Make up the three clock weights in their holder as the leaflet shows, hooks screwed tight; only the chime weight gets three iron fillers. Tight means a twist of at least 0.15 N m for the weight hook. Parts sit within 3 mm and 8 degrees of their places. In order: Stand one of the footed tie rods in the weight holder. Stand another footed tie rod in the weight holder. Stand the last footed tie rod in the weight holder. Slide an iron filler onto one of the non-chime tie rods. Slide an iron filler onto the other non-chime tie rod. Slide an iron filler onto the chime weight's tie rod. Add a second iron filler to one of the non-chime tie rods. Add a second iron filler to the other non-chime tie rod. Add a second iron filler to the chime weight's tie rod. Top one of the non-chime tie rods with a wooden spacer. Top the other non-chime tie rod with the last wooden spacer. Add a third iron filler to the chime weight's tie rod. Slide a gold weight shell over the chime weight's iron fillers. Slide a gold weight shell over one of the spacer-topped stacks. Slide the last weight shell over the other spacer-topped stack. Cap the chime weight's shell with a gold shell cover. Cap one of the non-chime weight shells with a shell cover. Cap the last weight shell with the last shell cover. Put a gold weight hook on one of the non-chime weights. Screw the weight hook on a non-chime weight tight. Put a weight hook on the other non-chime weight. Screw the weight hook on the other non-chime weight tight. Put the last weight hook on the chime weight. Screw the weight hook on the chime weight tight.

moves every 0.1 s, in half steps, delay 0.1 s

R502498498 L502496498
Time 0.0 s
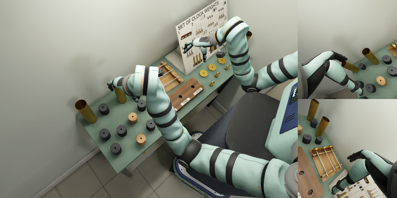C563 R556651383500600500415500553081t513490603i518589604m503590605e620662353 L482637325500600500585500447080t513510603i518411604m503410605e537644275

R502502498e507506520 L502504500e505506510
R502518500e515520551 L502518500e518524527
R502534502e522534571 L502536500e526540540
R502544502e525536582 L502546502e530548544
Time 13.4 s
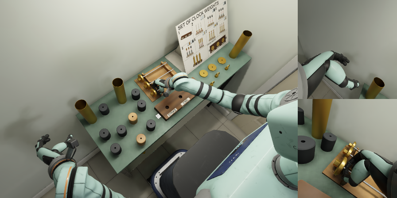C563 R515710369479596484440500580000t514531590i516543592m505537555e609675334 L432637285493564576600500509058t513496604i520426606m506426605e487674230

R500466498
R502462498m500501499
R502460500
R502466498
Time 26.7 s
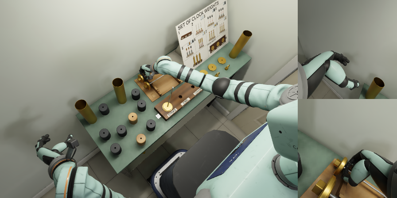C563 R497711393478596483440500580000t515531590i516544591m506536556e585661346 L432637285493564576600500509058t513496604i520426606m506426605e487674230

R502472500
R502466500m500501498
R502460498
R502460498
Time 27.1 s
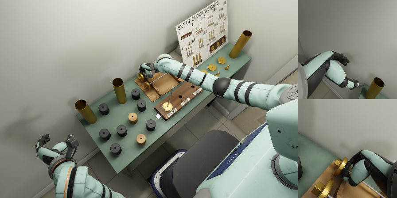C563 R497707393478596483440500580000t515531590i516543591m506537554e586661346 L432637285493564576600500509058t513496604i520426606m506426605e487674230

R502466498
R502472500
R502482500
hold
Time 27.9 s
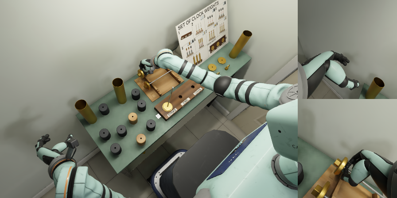C563 R498697393483597485437501577000t515531590i516543591m506538553e587659349 L432637285493564576600500509058t513496604i520426606m506426605e487674230

R525464491517474481500
R531468492517474479500
R535472490517474481500
R537476490519472483500
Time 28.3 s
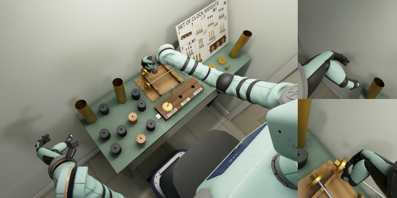C563 R504690392499600496424501564000t515531590i516543591m506538553e591659351 L432637285493564576600500509058t513496604i520426606m506426605e487674230

R537480490521472483500e531494518
R539482490521474485500
R541484490521474487500
R543486490523474487500
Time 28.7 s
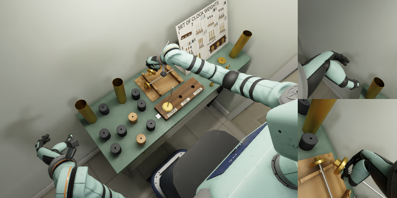C563 R512687390509599514412502548000t515531590i516543591m506538553e600658354 L432637285493564576600500509058t513496604i520426606m506426605e487674230

R545488491525474487500
R547490491527474489500
R547492491529476492500
R549496491528478494500
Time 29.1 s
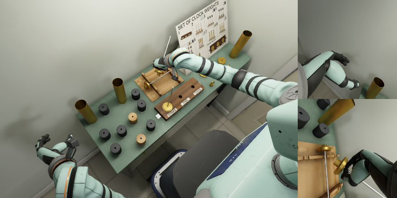C563 R521685389512594532405502532000t515531590i516543591m506538553e608659355 L432637285493564576600500509058t513496604i520426606m506426605e487674230

R551498491528480494500
R553502489530484494500
R553506489534486494500
R553510487534488496500
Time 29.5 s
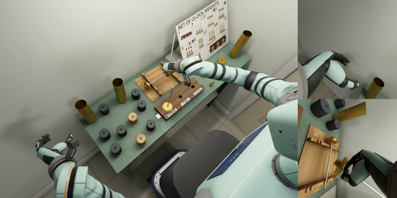C563 R533685388510581558401500516000t515531590i516543591m506538553e626660353 L432637285493564576600500509058t513496604i520426606m506426605e487674230

R555514485534490496500
R557516483536492496500
R557516481536492496500
R557518479536492496500
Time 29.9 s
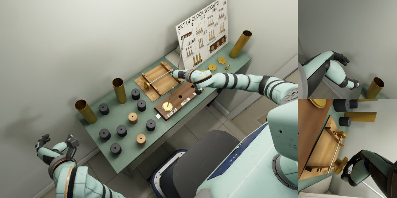C563 R544688386507565576400500509000t515531590i516543591m506538553e637661349 L432637285493564576600500509058t513496604i520426606m506426605e487674230

R559520479536494498500
R561520477536494498500
R563518476536494498500e556490463
R561512477532492498500e552484469
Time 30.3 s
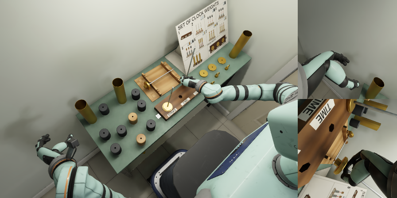C563 R557692382503541591400500504000t515531590i516543591m506538553e651661340 L432637285493564576600500509058t513496604i520426606m506426605e487674230

R551508481526490499500e544484474
R529504488516494499500
R508498496
hold
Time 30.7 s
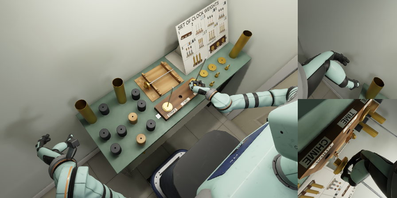C563 R567695378498523597400501498000t515531590i516543591m506538553e660657334 L433637285493564576600500509058t513496604i520426606m506426605e487674230

R500496498
R502498498
R502506498502500500500
R502514500504498500500
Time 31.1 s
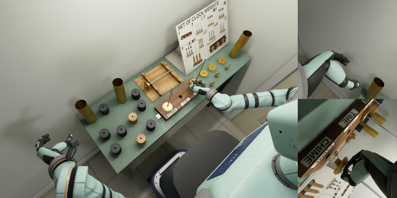C563 R567695379498523597400501498000t515531590i516543591m506538553e660658334 L432637285493564576600500509058t513496604i520426606m506426605e487674230

R502518500504498500500
R500518498504498500500
R500514496
R500508498
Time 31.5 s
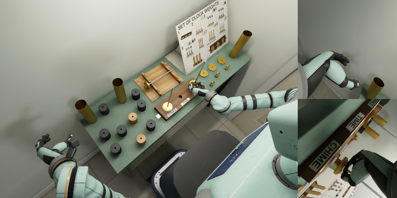C563 R567699379497520598400501497000t515531590i516543591m506538553e659659333 L432637285493564576600500509058t513496604i520426606m506426605e487674230

R500506498
R502506498
hold
R500498498
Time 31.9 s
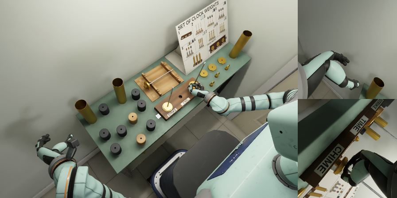C563 R567702379497520598400501496000t515531590i516543591m506538553e659660332 L432637285493564576600500509058t513496604i520426606m506426605e487674230

hold
hold
R500502498
R500508498
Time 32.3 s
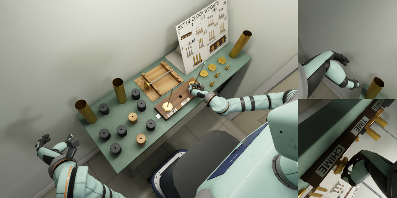C563 R567702379497520598400501496000t515531590i516543591m506538553e658661332 L432637285493564576600500509058t513496604i520426606m506426605e487674230

R502506498
R502502498t500510494i502489493
Rt500504498i501496498
R500498498t500499500i500501500
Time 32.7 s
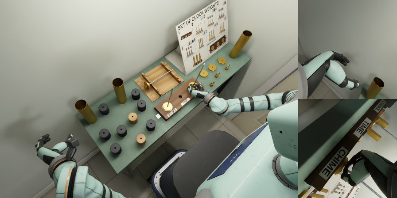C563 R567704379497520598400501496000t515531590i516544591m506538553e658661332 L432637285493564576600500509058t513496604i520426606m506426605e487674230

hold
Rt500498500i499502500
Rt500497500i499503500
Rt500494501i499508500m500500501
Rt499492501i499510500m500499505
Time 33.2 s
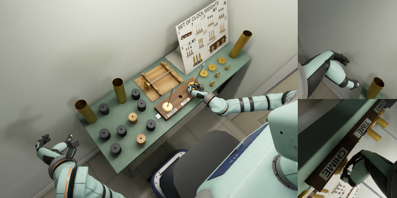C563 R567704379497520598400501496001t515528590i515547592m506538553e658661332 L432637285493564576600500509058t513496604i520426606m506426605e487674230

Rt499495500m500500505
Rt499498500m500500505
Rm500500505
hold
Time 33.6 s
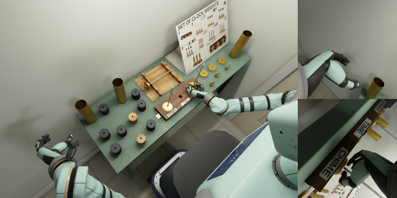C563 R567704379497520598400501496011t514523591i515556592m506537559e658661332 L432637285493564576600500509058t513496604i520426606m506426605e487674230

hold
hold
R500496496498502500500
R497488482490508499500
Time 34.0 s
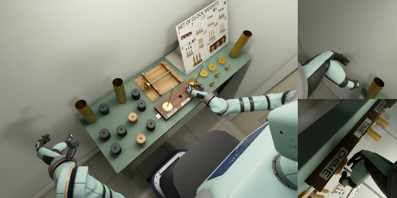C563 R567704379497520598400501496011t514523591i515556592m506537562e658661332 L432637285493564576600500509058t513496604i520426606m506426605e487674230

R494482466480514499500
R484474463474516501500
R476468471470518502500e476522491
R467466482468518506500
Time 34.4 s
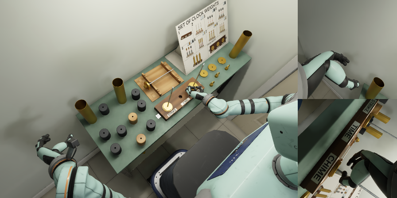C563 R565701372507536593400502507011t514523591i515556592m506537562e655665328 L433637285493564576600500509058t513496604i520426606m506426605e487674230

R462464492467518508500
R460464500467516508500
R460464506467514510500
R459466508467514512500
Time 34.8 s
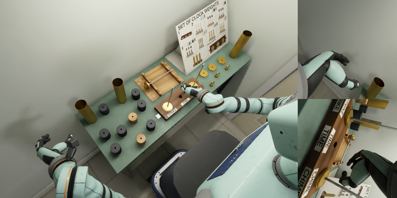C563 R557694371515559579402499520011t514523591i515556592m506537562e644672328 L432637285493564576600500509058t513496604i520426606m506426605e487674230

R461468510467514510500
R465470512467516510500
R467474512467516510500e434514506
R469476512467516510500
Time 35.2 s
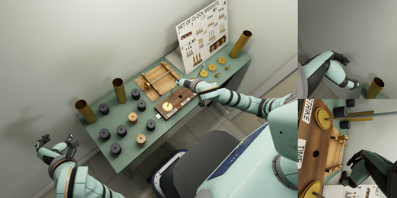C563 R549689373518576562405498530011t514523591i515556592m506537562e633676328 L432637285493564576600500509058t513496604i520426606m506426605e487674230

R469478512467516510500
R471480512469516512500
R471482512469516512500
R471486512469516510500
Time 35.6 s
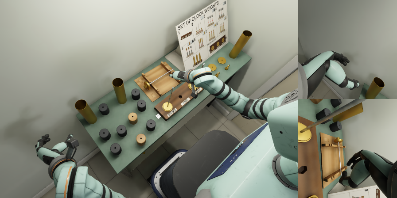C563 R542685375517590539409499542011t514523591i515556592m506537562e618678329 L432637285493564576600500509058t513496604i520426606m506426605e487674230

R469488514469518510500
R467490516469518512500e449488515
R465492516471518512500e464480532
R459496518473520512500e468476536
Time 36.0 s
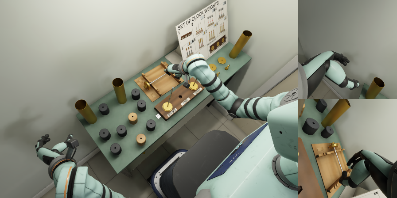C563 R534683377512598513415503553011t514523591i515556592m506537562e604676330 L432637285493564576600500509058t513496604i520426606m506426605e487674230

R451500519473522512500e468474538
R441506523473524511500e456472532
R431518522475526511500e454468531
R425536520477526511500e460468528
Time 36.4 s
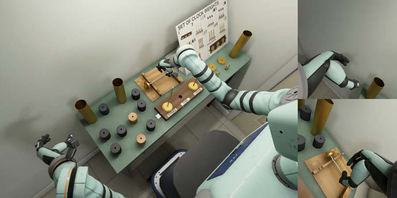C563 R520685382503599487427511567011t514523591i515556592m506537562e593668340 L432637285493564576600500509058t513496604i520426606m506426605e487674230

R431552516479526513500e469474522
R454562507483524515500e489488513
R476562499489520515500e504504498
R492538496495510510500
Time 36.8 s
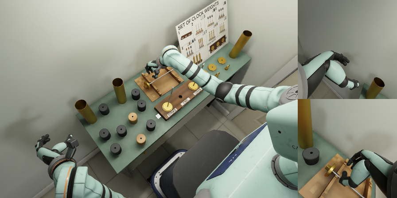C563 R507697384491596472439517578011t514523591i515556592m506537562e589665343 L432637285493564576600500509058t513496604i520426606m506426605e487674230

R502512496500502504500
hold
hold
R504514494500500502500
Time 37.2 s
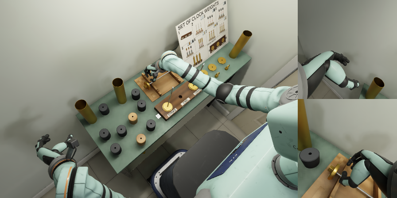C563 R506701384488595471441516579011t514523591i515556592m506537562e590666342 L432637285493564576600500509058t513496604i520426606m506426605e487674230

R505530488
R505534488500500502500
R503532490
R500524492
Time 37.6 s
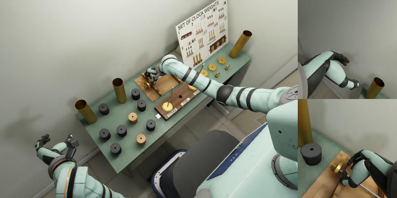C563 R506706382487595471441516579011t514523591i515556592m506537562e591668340 L432637285493564576600500509058t513496604i520426606m506426605e487674230

R500516496
R502506498
hold
hold
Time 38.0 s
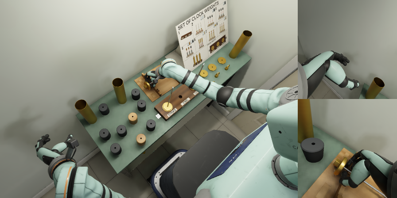C563 R506711381487595471441516579011t514523591i515556592m506537562e591668339 L432637285493564576600500509058t513496604i520426606m506426605e487674230

Rt500503500i500497500
Rt500505500i500495500
hold
Ri501495500
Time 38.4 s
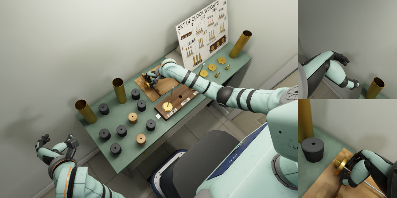C563 R506711381487595471441515579006t514526591i515553592m506537562e591668339 L432637285493564576600500509058t513496604i520426606m506426605e487674230

Ri501495500
Rt500501500i500495500
Rt500502500i500495500
Rt500503500i500495500
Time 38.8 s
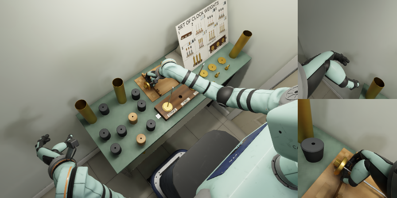C563 R506711381487595471441515579002t514528591i515548592m506537562e591668339 L432637285493564576600500509058t513496604i520426606m506426605e487674230

Rt500504500
Rt500500499i500499499
Rt501505497i501494496
Rt502511493i503489492m500500497
Rt502515491i503486490
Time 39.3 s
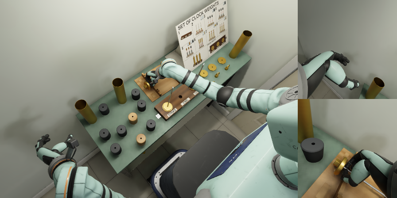C563 R506711381487595471441516579000t515530590i516544591m506537562e591668339 L432637285493564576600500509058t513496604i520426606m506426605e487674230

hold
Rt502514492i503487491m500500497
hold
Rm500500497
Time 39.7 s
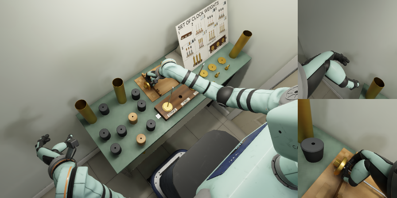C563 R506711381487595471441516579000t515531590i516543591m506537558e591668339 L432637285493564576600500509058t513496604i520426606m506426605e487674230

Rm500500497
R502490498
R502484498
R502474500m500501498
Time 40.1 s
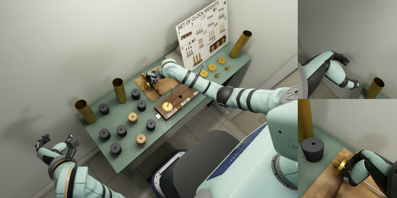C563 R506710381487595471441516579000t515531590i516543591m506537554e591668339 L432637285493564576600500509058t513496604i520426606m506426605e487674230

R502468500
R502462498
R502460498
R502464500
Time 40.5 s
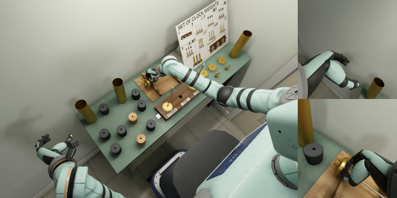C563 R506704381486595471441515579000t515531590i516543591m506538553e591668340 L432637285493564576600500509058t513496604i520426606m506426605e487674230

R502472500
R502484498
hold
hold
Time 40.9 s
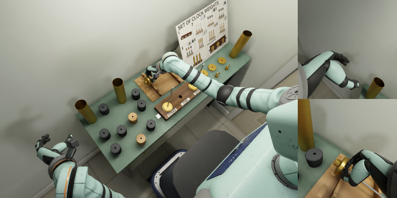C563 R506699381486595471441515579000t515531590i516543591m506538553e591667340 L432637285493564576600500509058t513496604i520426606m506426605e487674230

R502460498504494494500
R504422498511488487500
R512406497517482483500
R520404493521480481500
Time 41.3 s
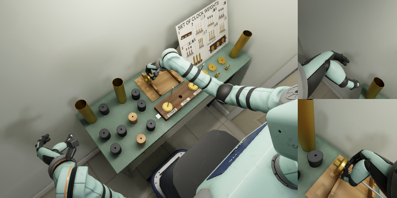C563 R507692381492596475438515577000t515531590i516543591m506538553e589666342 L432637285493564576600500509058t513496604i520426606m506426605e487674230

R531412492523478481500
R537424492523478481500
R543440490525480483500
R549456487527482486500
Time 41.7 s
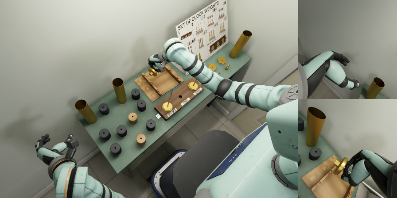C563 R514672380510599495427511567000t515531590i516543591m506538553e589662346 L432637285493564576600500509058t513496604i520426606m506426605e487674230

R553474481527482484500
R553486481529482484500
R551498479529484486500
R551508479529484486500
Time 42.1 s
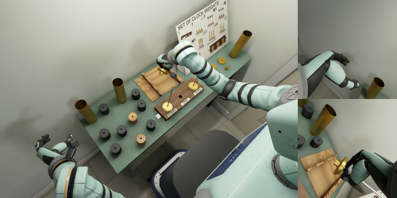C563 R526668377519596519419505559000t515531590i516543592m506538553e597666345 L432637285493564576600500509058t513496604i520426606m506426605e487674230

R547516479529484484500
R543522478529486484500e560504507
R539526478529486486500
R535528478529486486500
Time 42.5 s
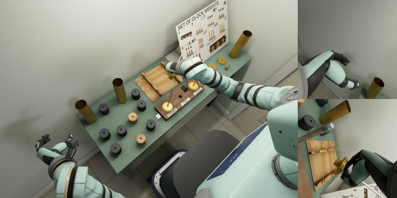C563 R535671374526588540414502551000t515531590i516543592m506538553e608667346 L432637285493564576600500509058t513496604i520426606m506426605e487674230

R531530480529486486500
R527532482529484486500
R525534481529484486500
R523534481529486488500
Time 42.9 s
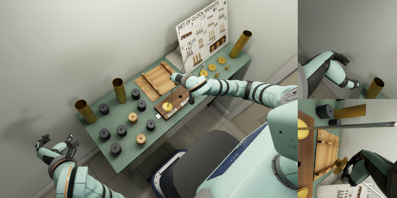C563 R542679370529571565408501539000t515531590i516543592m506538553e622666348 L432637285493564576600500509058t513496604i520426606m506426605e487674230

R519532481529486490500
R517532483529484490500
R517532483529484490500
R515532483529484490500e511486511
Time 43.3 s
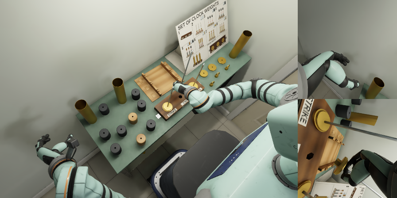C563 R546687367525551582404501529000t515531590i516543592m506538553e627664349 L432637285493564576600500509058t513496604i520426606m506426605e487674230

R511530483531482492500
R509528484530482494500
R507520486526484497500
R503512488520486499500
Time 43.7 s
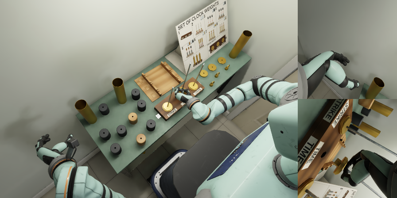C563 R548693364516529594401502516000t515531590i516543592m506538553e628662350 L432637285493564576600500509058t513496604i520426606m506426605e487674230

R502506492510492499500
hold
R500496498500500500500
hold
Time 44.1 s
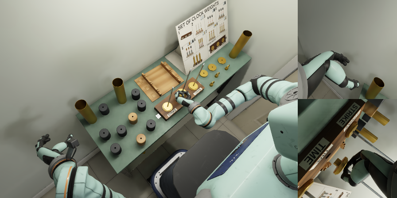C563 R548695363511522597401501511000t515531590i516543592m506538553e628662351 L432637285493564576600500509058t513496604i520426606m506426605e487674230

hold
hold
R504506498504496500500
R504516498506490500500
R504518500504490500500
